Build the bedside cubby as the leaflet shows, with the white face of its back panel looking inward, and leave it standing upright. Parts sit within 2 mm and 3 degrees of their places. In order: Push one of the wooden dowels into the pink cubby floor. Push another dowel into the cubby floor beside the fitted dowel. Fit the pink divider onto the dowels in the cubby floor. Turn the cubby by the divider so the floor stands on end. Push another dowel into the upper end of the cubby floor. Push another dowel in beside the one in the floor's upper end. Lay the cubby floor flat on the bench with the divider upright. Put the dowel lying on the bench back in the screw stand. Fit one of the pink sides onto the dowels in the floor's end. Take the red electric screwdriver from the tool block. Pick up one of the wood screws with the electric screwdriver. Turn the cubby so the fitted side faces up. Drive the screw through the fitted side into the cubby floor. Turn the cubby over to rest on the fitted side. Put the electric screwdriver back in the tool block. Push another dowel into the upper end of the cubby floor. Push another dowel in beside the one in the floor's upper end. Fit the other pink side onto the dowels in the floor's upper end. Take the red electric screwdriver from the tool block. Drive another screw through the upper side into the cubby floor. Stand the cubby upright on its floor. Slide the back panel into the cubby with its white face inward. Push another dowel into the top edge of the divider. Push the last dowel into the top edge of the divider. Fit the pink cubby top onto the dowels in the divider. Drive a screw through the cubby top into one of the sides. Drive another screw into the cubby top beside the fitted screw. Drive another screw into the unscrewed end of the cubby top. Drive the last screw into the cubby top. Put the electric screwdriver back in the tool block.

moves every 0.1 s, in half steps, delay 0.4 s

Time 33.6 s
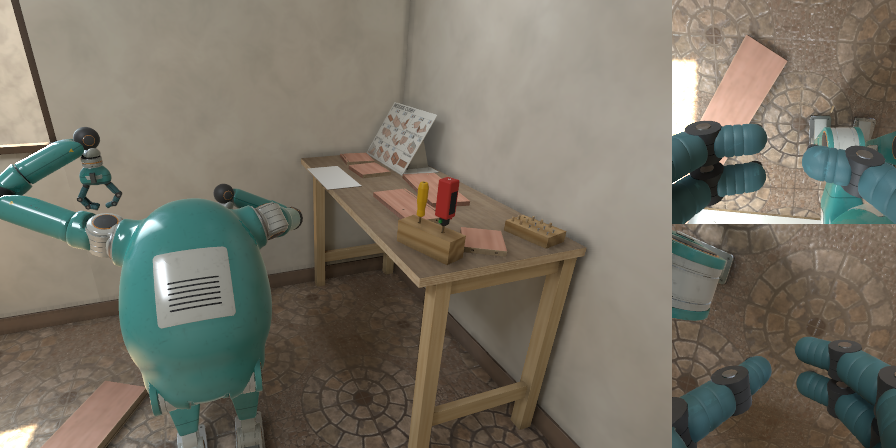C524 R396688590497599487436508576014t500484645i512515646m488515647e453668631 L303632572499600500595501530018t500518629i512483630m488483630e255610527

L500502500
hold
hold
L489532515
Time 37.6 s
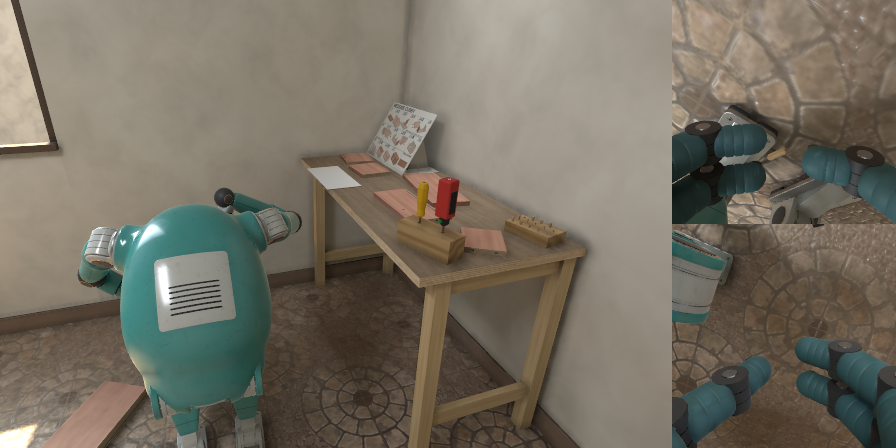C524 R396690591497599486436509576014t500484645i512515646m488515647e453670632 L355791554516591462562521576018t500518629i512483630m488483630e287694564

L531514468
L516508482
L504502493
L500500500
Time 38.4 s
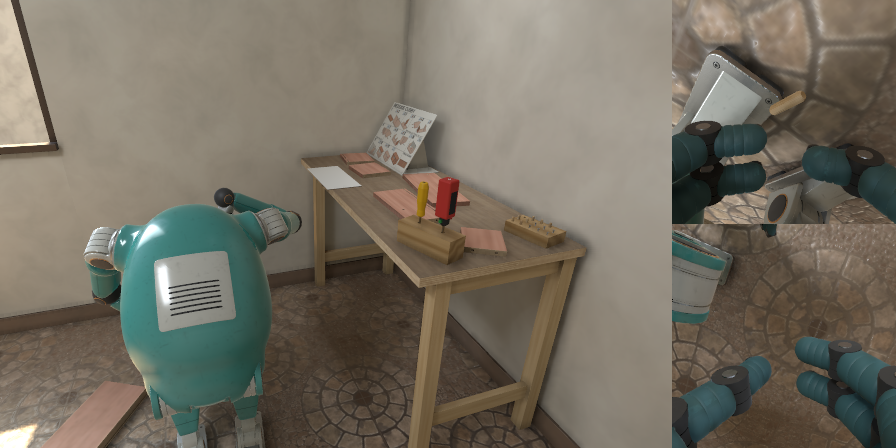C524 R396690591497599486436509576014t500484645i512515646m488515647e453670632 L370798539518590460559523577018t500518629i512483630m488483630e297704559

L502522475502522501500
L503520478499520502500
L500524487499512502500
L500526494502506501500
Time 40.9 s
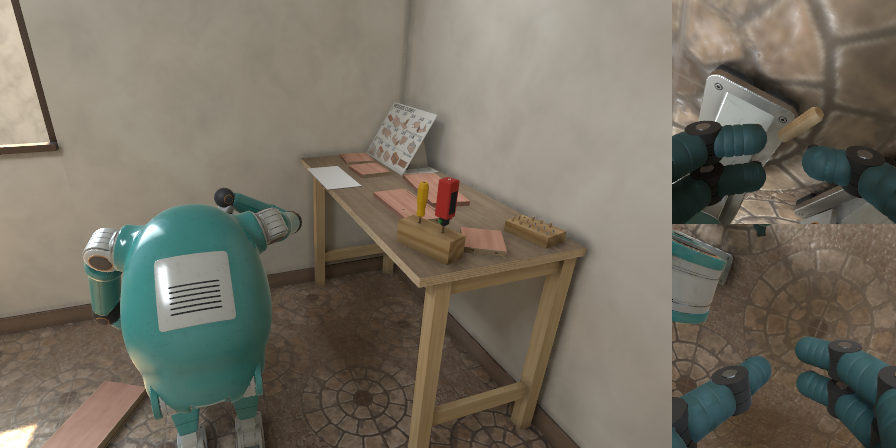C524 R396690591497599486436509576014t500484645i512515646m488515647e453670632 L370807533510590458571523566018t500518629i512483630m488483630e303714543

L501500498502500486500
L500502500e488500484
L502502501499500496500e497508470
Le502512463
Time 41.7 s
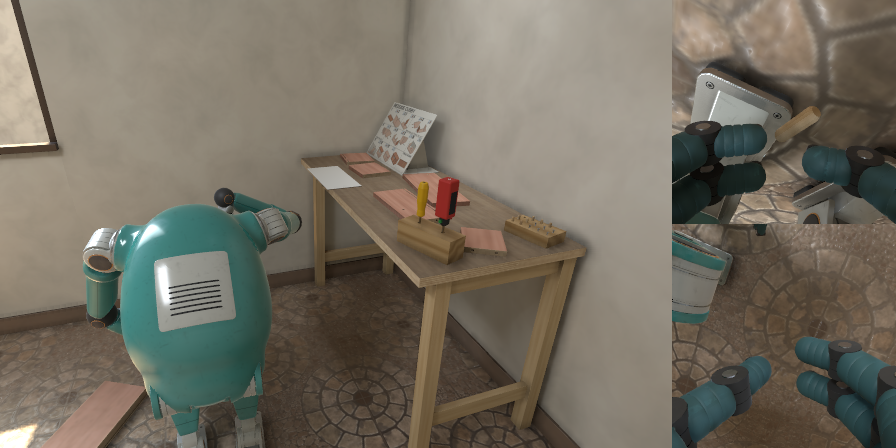C524 R396690591497599486436509576014t500484645i512515646m488515647e453670632 L370807533516590459573517566018t500518629i512483630m488483630e300715537

Lt500495500i500505500m500505500
hold
Lt500495500i500505500m500505500
Lt500496500i500505500m500505500
Li500505500m500505500
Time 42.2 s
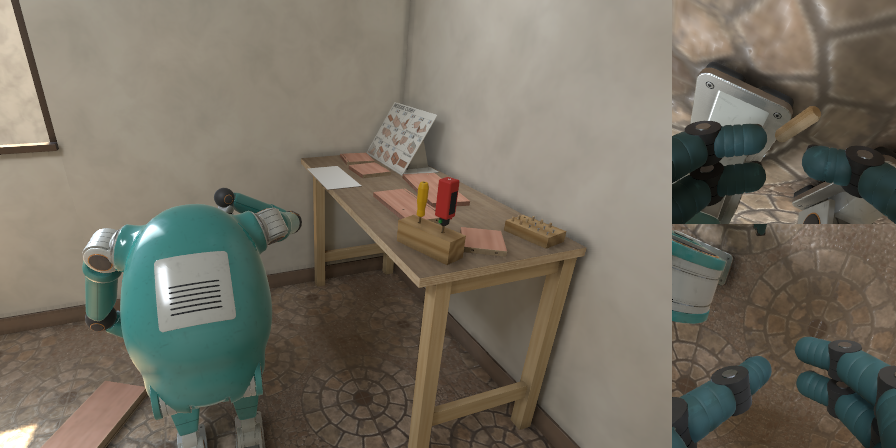C524 R396690591497599486436509576014t500484645i512515646m488515647e453670632 L370807533516590459573517566018t500518629i512483630m488483630e301715537

Lt500497500i500505500m500505500
Lt500496500i500505500m500505500
Lt500496500i500504500m500504500
Lt500496500i500503500m500503500
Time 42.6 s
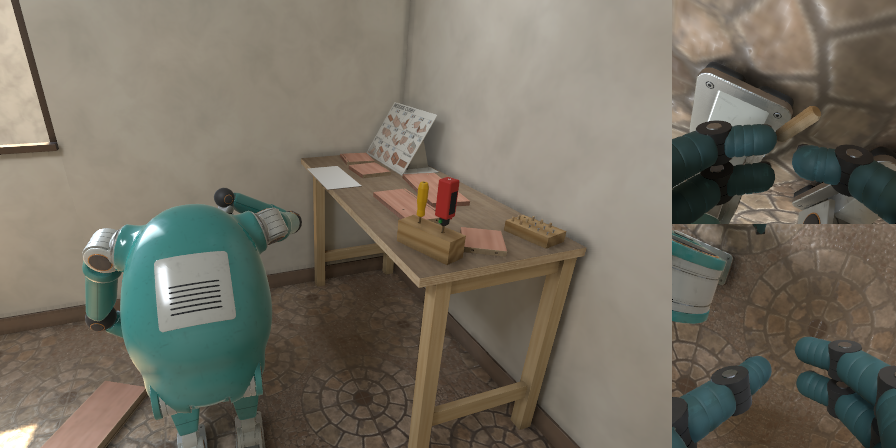C524 R396690591497599486436509576014t500484645i512515646m488515647e453670632 L371807533516590459573517566004t500512630i512490630m488490630e301715537

L500502500t500500499i500501499m500500499e505508470
Lt500499498i500502499m500501499e513516445
L502502501e518516438
L501500503502500501500i500502499e521514442
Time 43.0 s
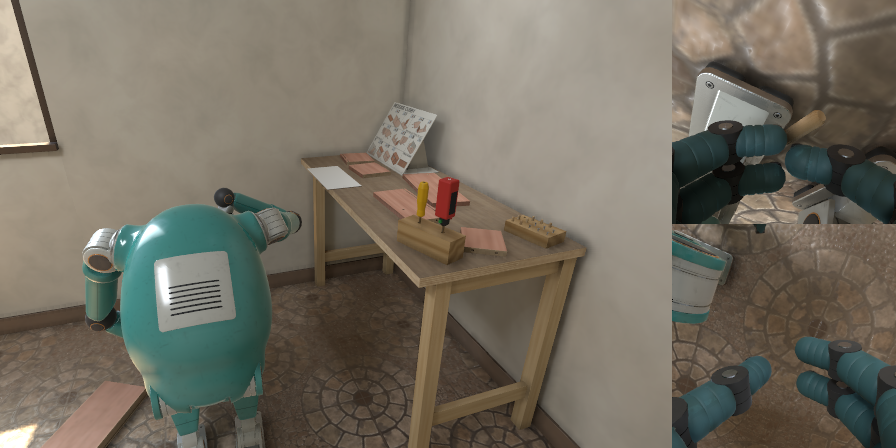C524 R396690591497599486436509576014t500484645i512515646m488515647e453670632 L371807533516590459573517566000t500508630i512494631m488495631e300715537

Li500501500e515510459
hold
L500502500
hold
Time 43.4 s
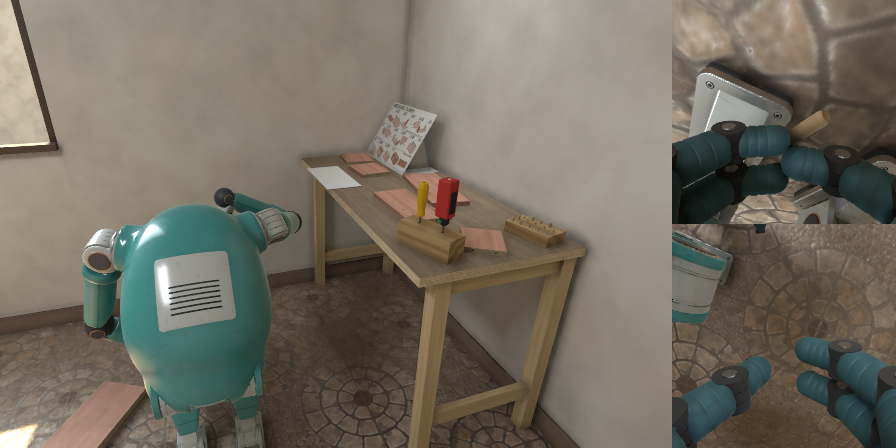C524 R396690591497599486436509576014t500484645i512515646m488515647e453670632 L370807534516590459573517566000t500507628i512495630m488496630e304719524

hold
L500498500t500500501
L500494500
L500492500
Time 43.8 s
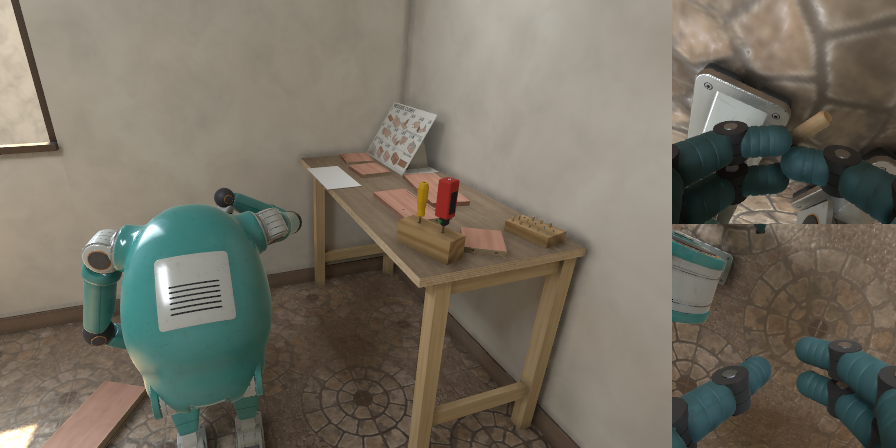C524 R396690591497599486436509576014t500484645i512515646m488515647e453670632 L370807534516590459573517566000t500507628i512496630m488496630e305719522

L500492500t500499500m500501500
Lt500499499i500501499
Lt500498499i500502499m500502500
Lm500502499
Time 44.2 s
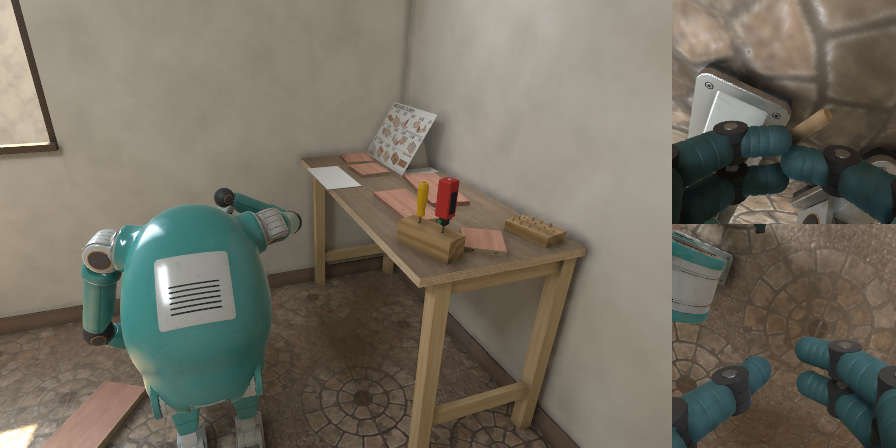C524 R396690591497599486436509576014t500484645i512515646m488515647e453670632 L370806534516590459573517566000t500507629i512496630m488496630e304719522

hold
Lt500499500i500501500m500501500
hold
hold
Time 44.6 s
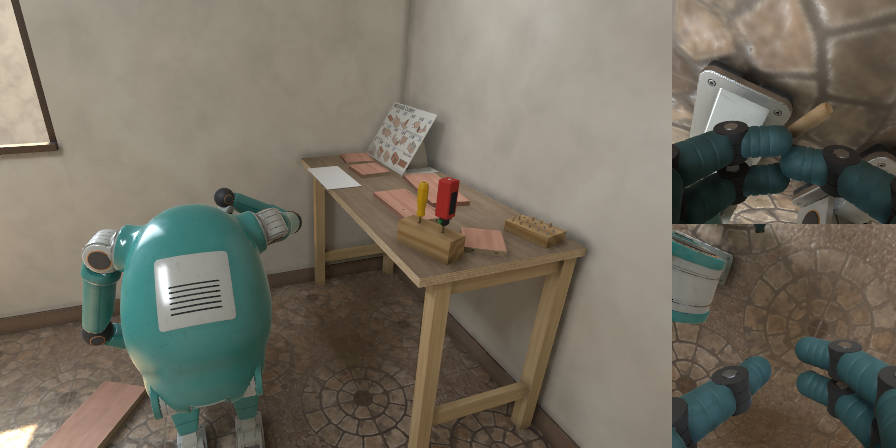C524 R396690591497599486436509576014t500484645i512515646m488515647e453670632 L370805534516590459573517566000t500507628i512496630m488496630e304719522

hold
L501498503501504503500t500500499i500500499m500500499
L502496507501510504500t500504500i500496500m500496500
L503494509502512507500t500509501i500490501m500490501
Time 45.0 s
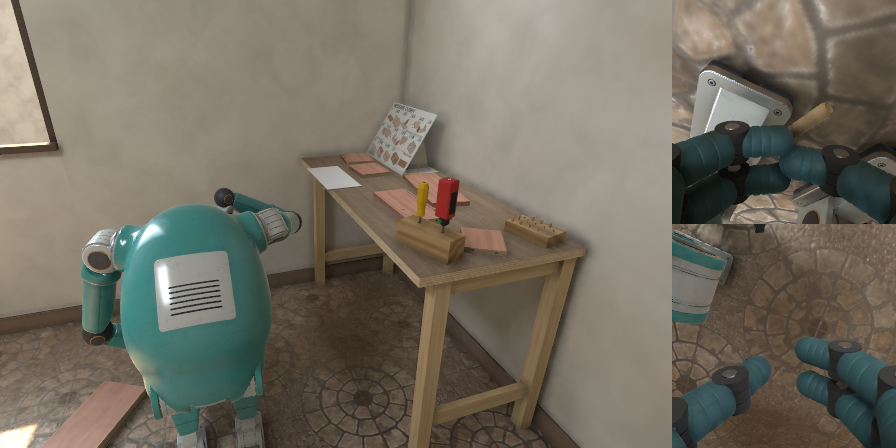C524 R396690591497599486436509576014t500484645i512515646m488515647e453670632 L370805534516590459573517566000t500507629i512496630m488496630e304719522

L501496511502510507500t500511501i500488501m500487501
L501496509500508506500
L501498504501508504500t500504500
L501498503
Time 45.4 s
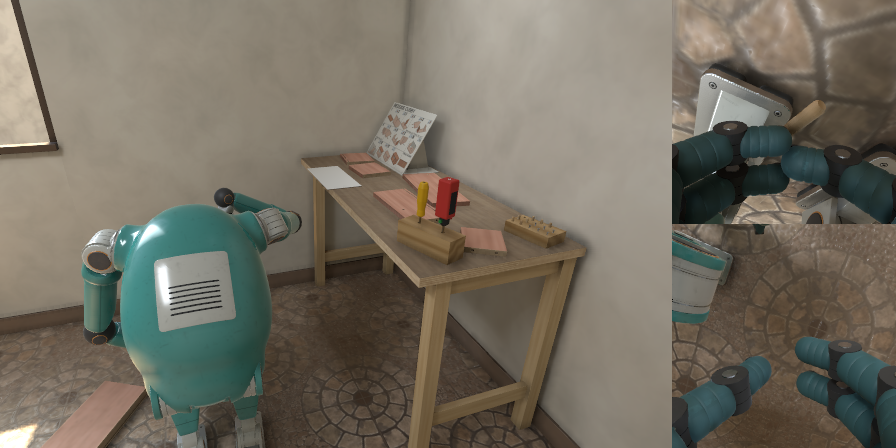C524 R396690591497599486436509576014t500484645i512515646m488515647e453670632 L371805535511591459576519562000t500510629i512493630m488493630e306719525

Li500499500
Li500499500
L500500500499500502500
hold
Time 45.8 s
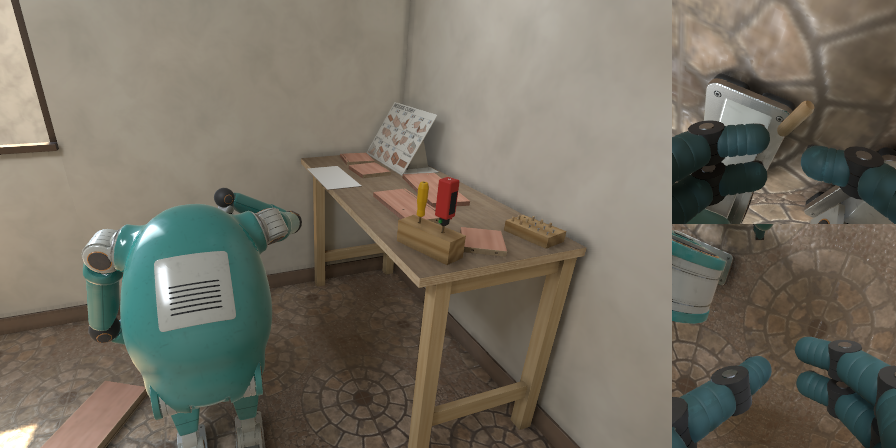C524 R396690591497599486436509576014t500484645i512515646m488515647e453670632 L371804536506591460578521558017t500518629i512484631m488483631e307719527

L500500500500500500500
hold
hold
L499502502
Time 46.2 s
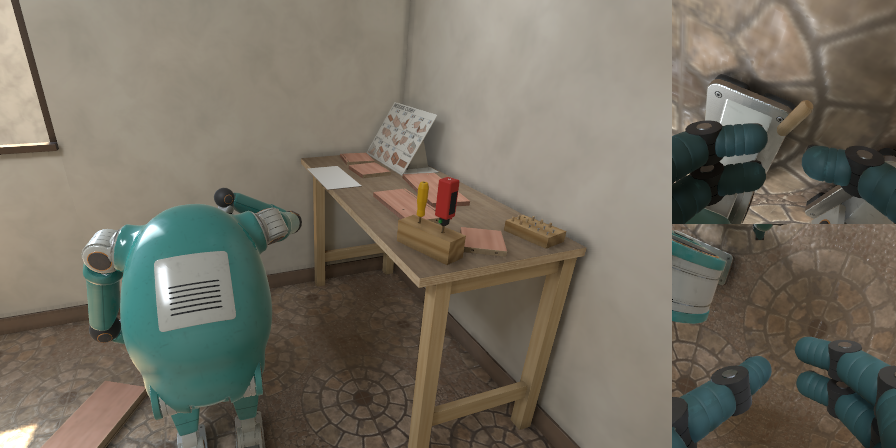C524 R396690591497599486436509576014t500484645i512515646m488515647e453670632 L371804536505591459578522558018t500518629i512483631m488483631e308720527

L499504502
hold
hold
hold
hold
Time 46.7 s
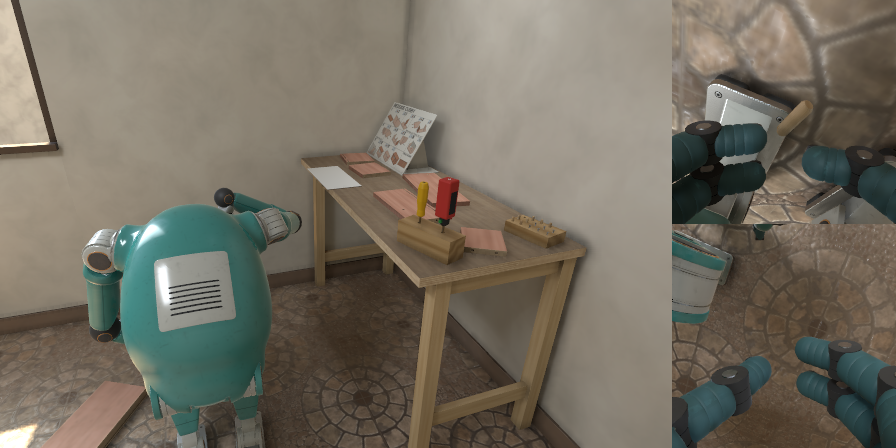C524 R396690591497599486436509576014t500484645i512515646m488515647e453670632 L371804536505591459578522558018t500518629i512483631m488483631e308720527

hold
hold
hold
Lt500498502i500502501m500502501
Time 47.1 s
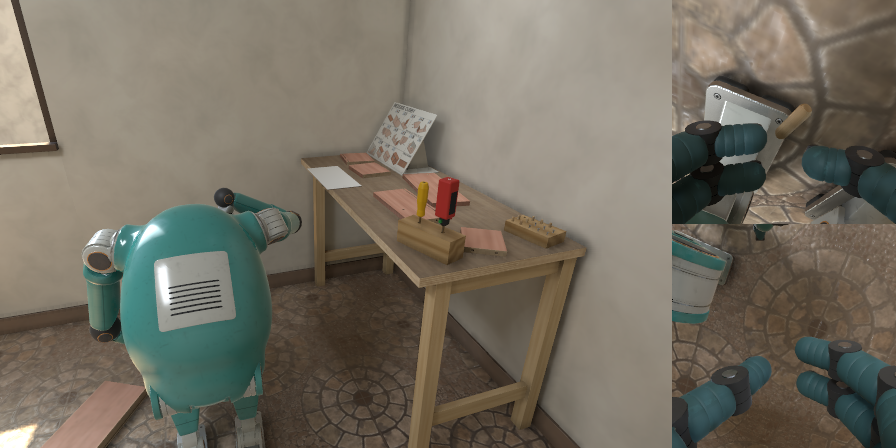C524 R396690591497599486436509576014t500484645i512515646m488515647e453670632 L371804536505591459578522558018t500518629i512483631m488483631e308720527

hold
hold
Lt500498502i500502501m500502501
hold
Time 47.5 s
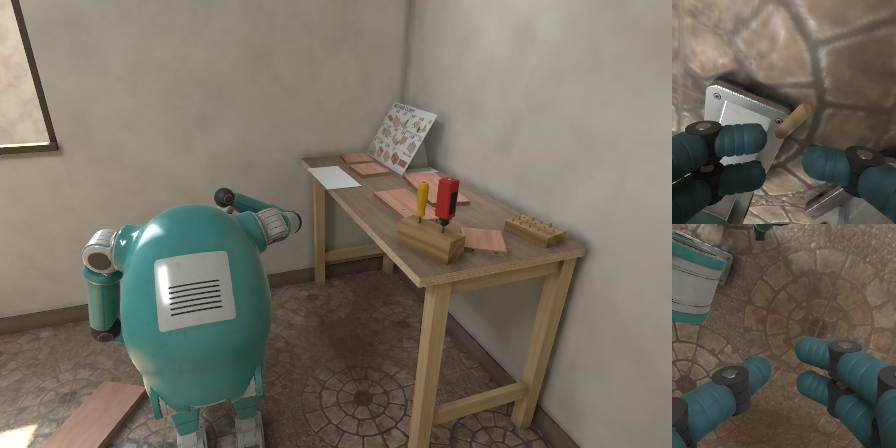C524 R396690591497599486436509576014t500484645i512515646m488515647e453670632 L371804536505591459578522558018t500518630i512483631m488483631e308720527

Lt500498502i500502501m500502501
Lt500498502
Li500502501m500502501
Lt500498502
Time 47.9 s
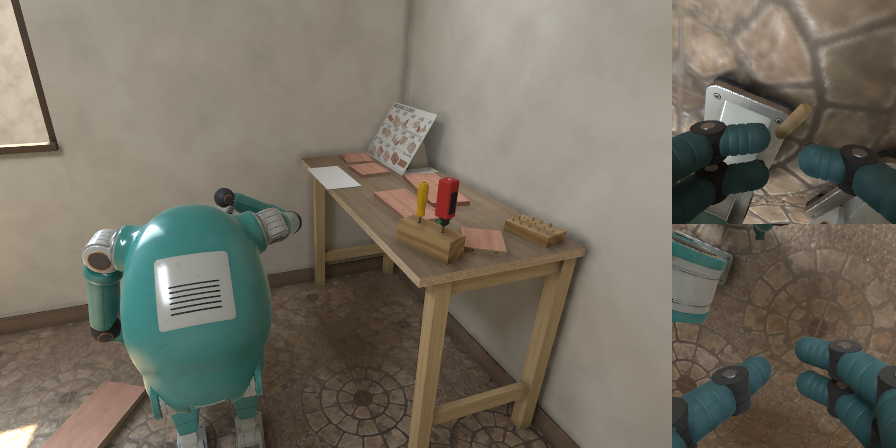C524 R396690591497599486436509576014t500484645i512515646m488515647e453670632 L371804536505591459578522558014t500516632i512485632m488485632e308720527

Li500502501m500502501
Lt500498502
Li500502501m500502501
Lt500497501
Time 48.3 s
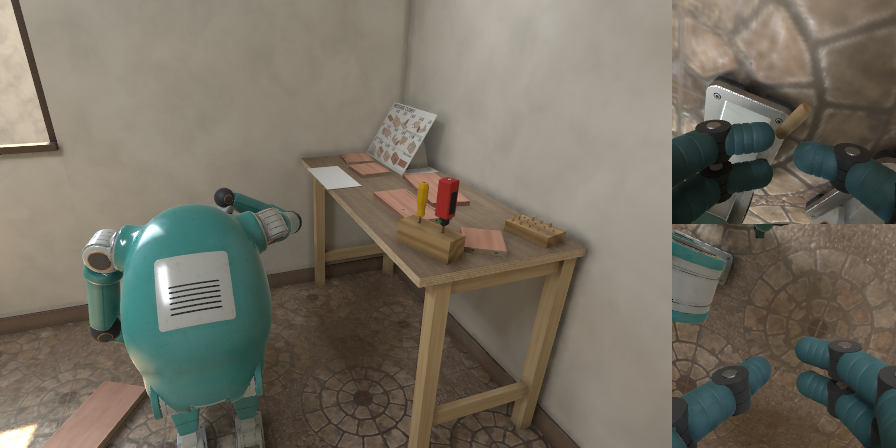C524 R396690591497599486436509576014t500484645i512515646m488515647e453670632 L371804536505591459578522558009t500514635i512487633m488487634e308720527

Li500502501m500502501
Lt500497500
Lt500496500i500502501m500502501
hold
Lt500497500i500502501m500502501
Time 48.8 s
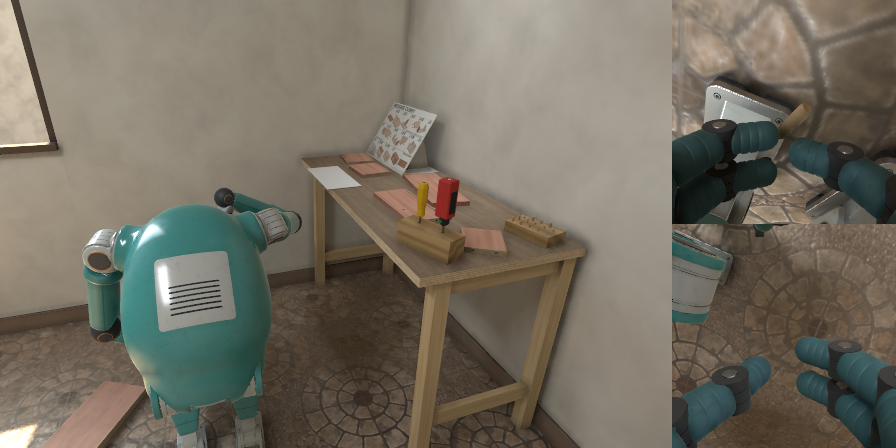C524 R396690591497599486436509576014t500484645i512515646m488515647e453670632 L371804536505591459578522558003t500510637i512490635m488490635e308720527

hold
Li500502501m500502501
hold
Li500502500m500500501
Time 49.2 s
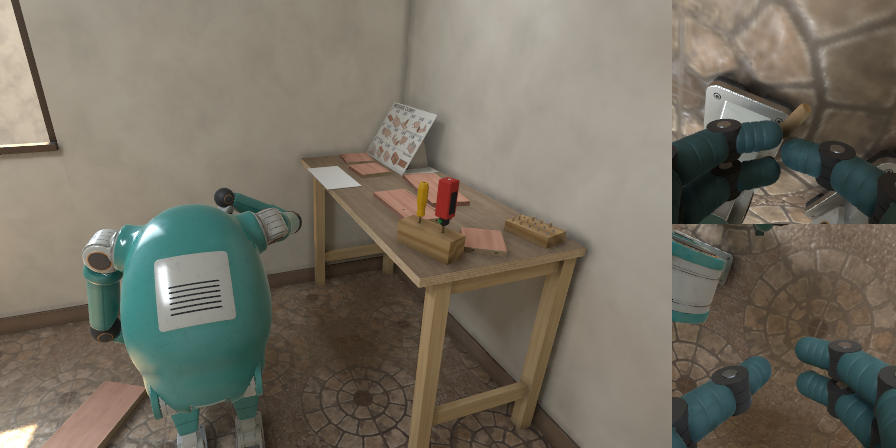C524 R396690591497599486436509576014t500484645i512515646m488515647e453670632 L371804536505591459578522558000t500506637i512492636m488491636e308720527

Li500502500
Lm500499501
Li500502500m500499501
Lm500502500
Li500502500m500499501
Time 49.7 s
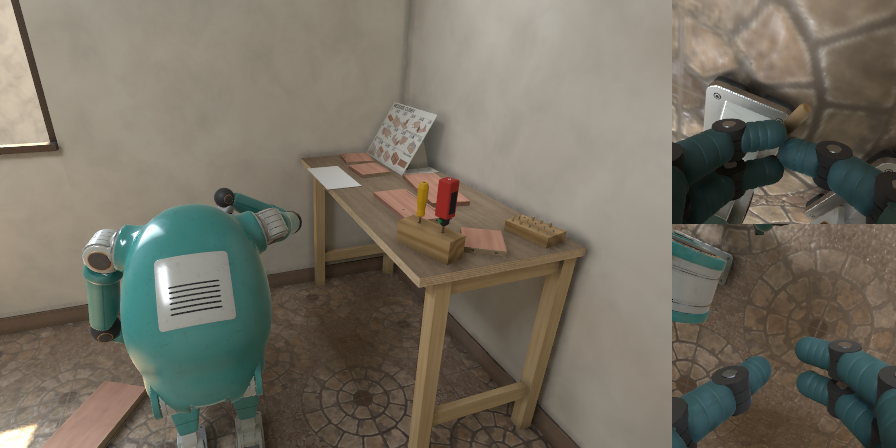C524 R396690591497599486436509576014t500484645i512515646m488515647e453670632 L371804536505591459578522558000t500506637i512494637m488492637e308720527

Lt500500501
hold
Lt500501501i500501500m500499501
Li500501501m500499501
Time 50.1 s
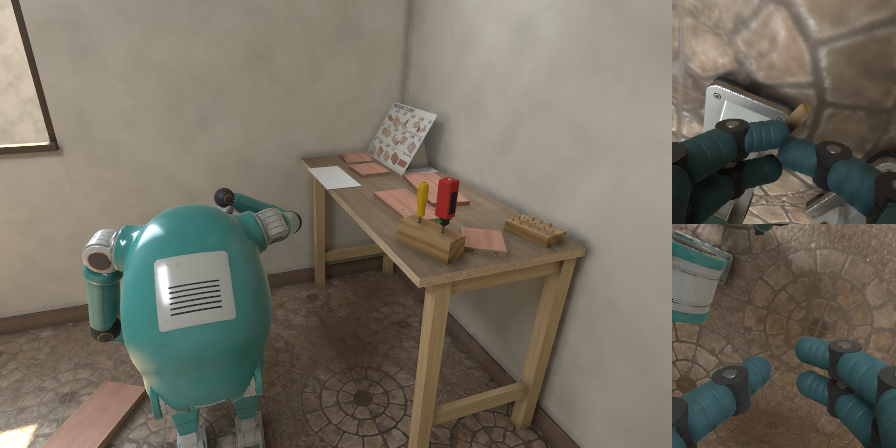C524 R396690591497599486436509576014t500484645i512515646m488515647e453670632 L371804536505591459578522558000t500506637i512495637m488493638e308720527

Lt500501501m500499501
Lt500501502m500499501
Lt500501502i500500501m500499501
Lt500501502m500499501
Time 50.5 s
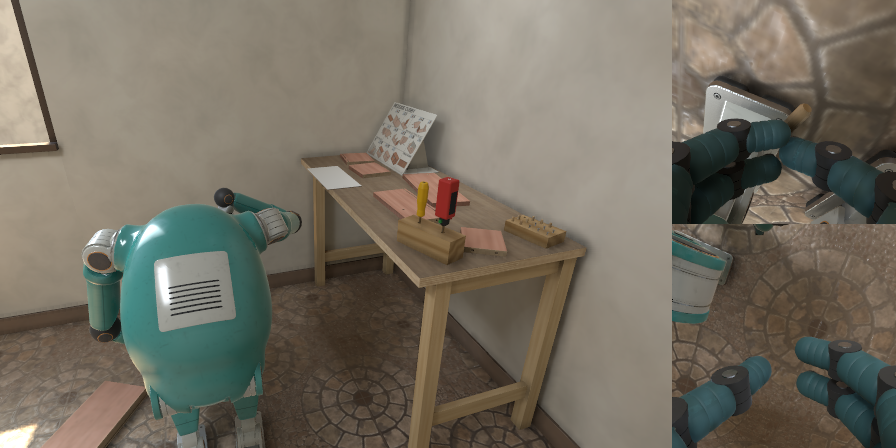C524 R396690591497599486436509576014t500484645i512515646m488515647e453670632 L371804536505591459578522558000t500507638i512495638m488491639e308720527

Lt500502502i500499501m500499501
Lt500502502i500499501m500499501
Lt500502502i500499501m500499501
Lt500502502i500502500m500502500
Lt500502502i500499501m500499501
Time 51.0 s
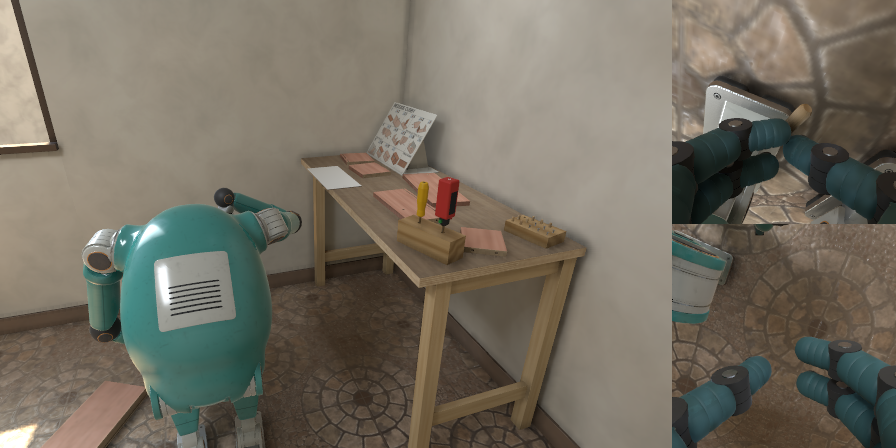C524 R396690591497599486436509576014t500484645i512515646m488515647e453670632 L371804536505591459578522558000t500509642i512495639m488489641e308720527

Lt500503502
Lm500498501
Li500498501m500498501
hold
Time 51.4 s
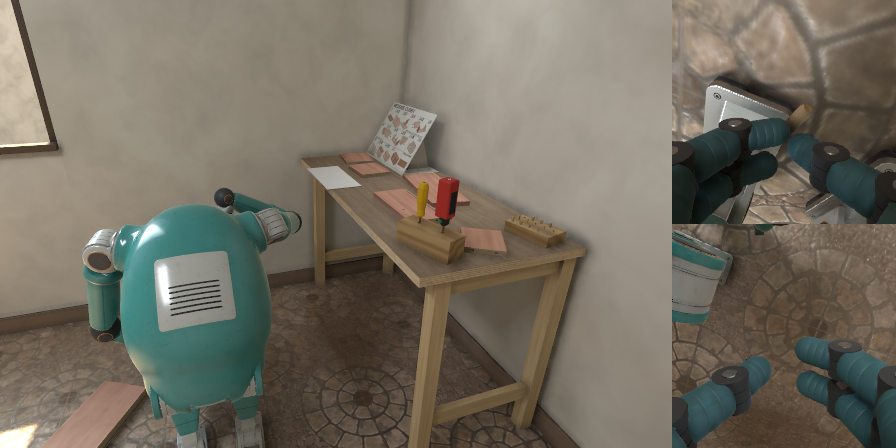C524 R396690591497599486436509576014t500484645i512515646m488515647e453670632 L371804536505591459578522558001t500511644i512495640m488490641e308720527

Li500499501
Li500499501m500499501
Lm500499501
Li500499501m500499501
Lm500499501
Li500499501m500499501
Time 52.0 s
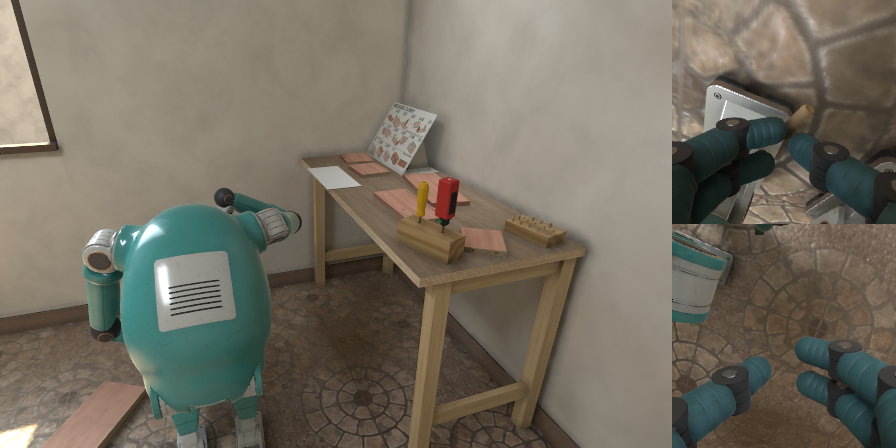C524 R396690591497599486436509576014t500484645i512515646m488515647e453670632 L371804536505591459578522558004t500511644i512493642m488487643e308720527

Li500499501m500499501
Li500502500m500499501
Li500502500m500499501
Lm500499501
Li500502500m500499501
Lm500499501
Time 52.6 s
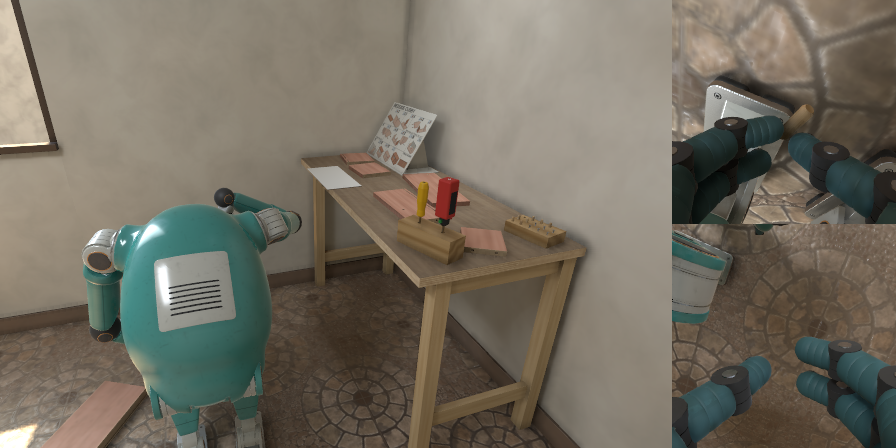C524 R396690591497599486436509576014t500484645i512515646m488515647e453670632 L371804536505591459578522558006t500511644i512492643m488485645e308720527

Li500501501m500498501
Li500500501
Li500499501
Li500499501
Li500499501
Li500499501
Li500499501
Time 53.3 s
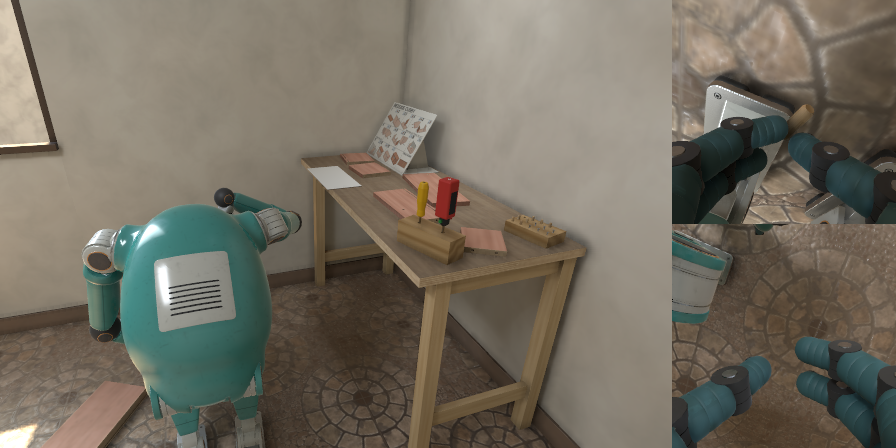C524 R396690591497599486436509576014t500484645i512515646m488515647e453670632 L371804536505591459578522558006t500511644i512494644m488482647e308720527

Li500499501
Lt500498501i500505498
Lt500495498i500505498
Lt500495498
Lt500494497i500504498
Lt500495498i500504498
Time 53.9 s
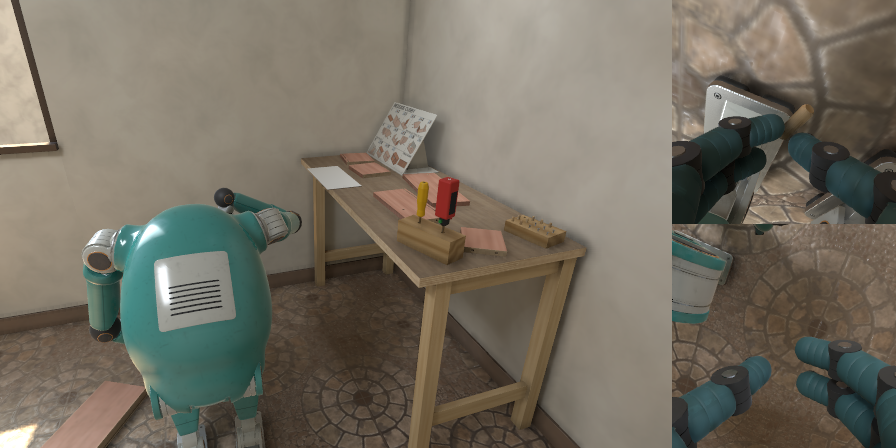C524 R396690591497599486436509576014t500484645i512515646m488515647e453670632 L371804536505591459578521558006t500511644i512493645m488482647e308720527

hold
hold
Lt500498499
hold
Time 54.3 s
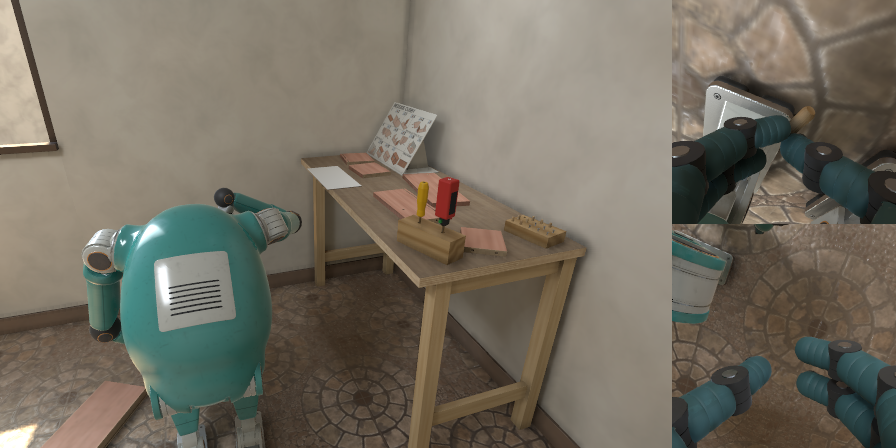C524 R396690591497599486436509576014t500484645i512515646m488515647e453670632 L371804536505591459578522558000t500506642i512496644m488482647e308720527

hold
L500498500
L500494500
L500492500
L500490500
hold
L498498499
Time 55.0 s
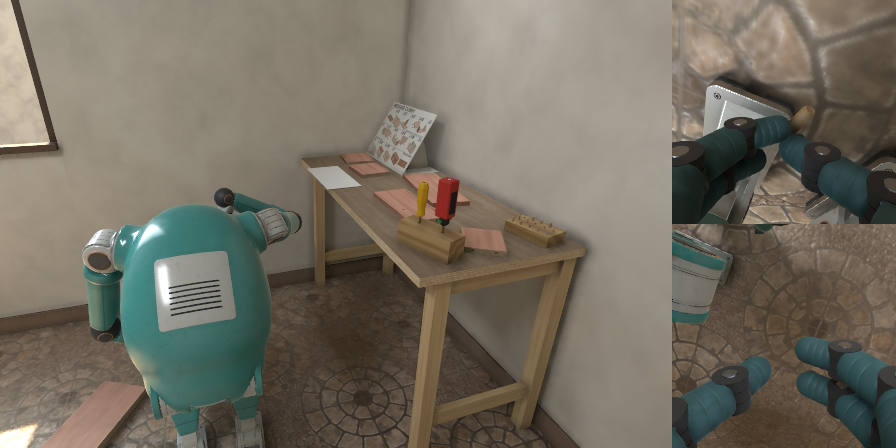C524 R396690591497599486436509576014t500484645i512515646m488515647e453670632 L371804536505591459578522558000t500506642i512496644m488482647e308720527

hold
hold
hold
L500484506
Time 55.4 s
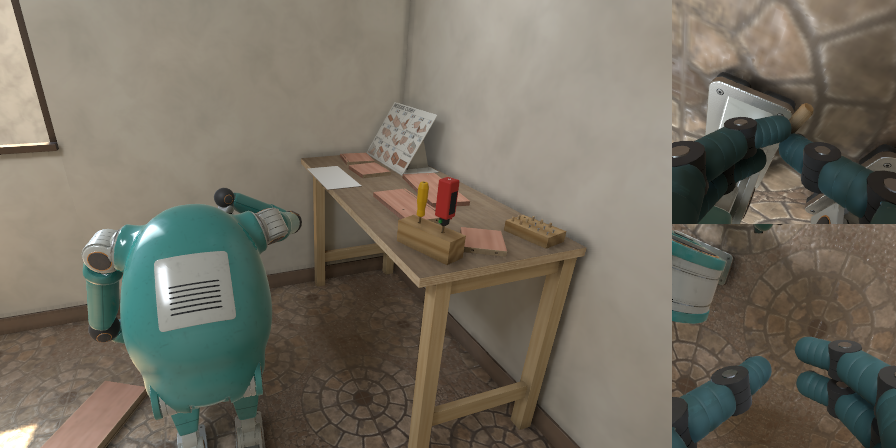C524 R396690591497599486436509576014t500484645i512515646m488515647e453670632 L371802536505591459578521558000t500506642i512496644m488482647e307719527

L498470512
L492464518
L483468522
L464478526
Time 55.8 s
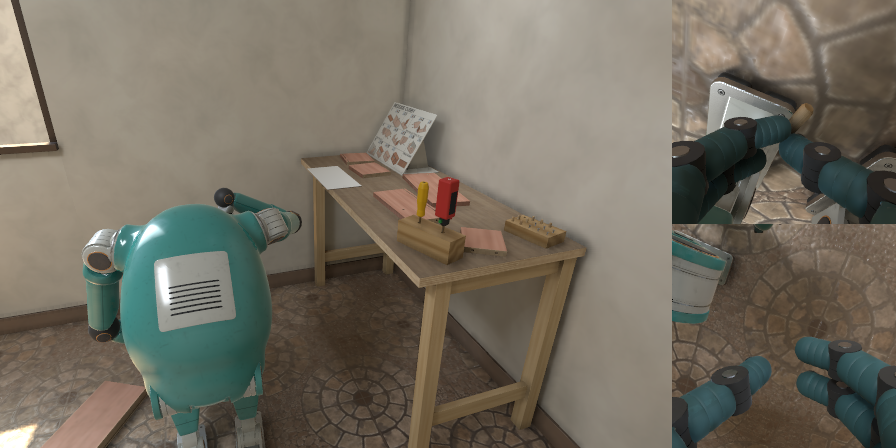C524 R396690591497599486436509576014t500484645i512515646m488515647e453670632 L371801537505591459578522558000t500506642i512496644m488482647e307719527

L447488533
L438494535
L438496535
L438496535
